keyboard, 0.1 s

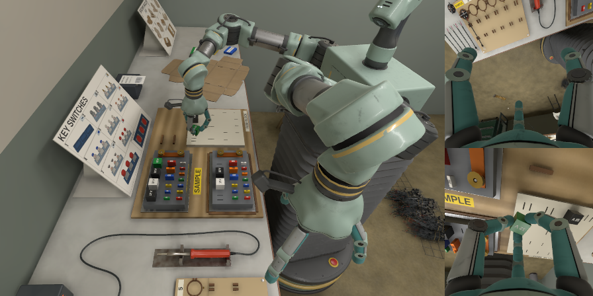R -79 652 771, -1 100 0, 29 0 96, 24, tips 0 -18 144, 20 9 145, -19 9 145. L 148 400 203, 0 100 0, -21 0 98, 142, tips 0 82 147, 71 -41 147, -71 -41 147. Base. Camera 754, 3 70 72, 100 -4 0

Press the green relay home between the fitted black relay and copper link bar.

R> d6 s9 e10 x14 thumb 0 1 0 index -1 0 0 middle 1 0 0
